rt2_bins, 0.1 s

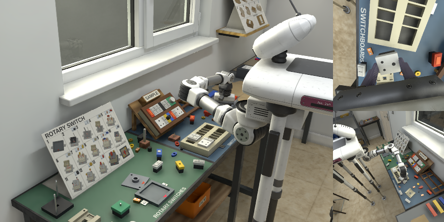R 519 -483 104, 1 0 -100, 94 34 0, 54. Base. Camera -72 1303 971, 43 -80 -42, -88 -48 3

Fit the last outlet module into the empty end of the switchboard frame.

0 125 138 129 128 129 114 153 128 128 128
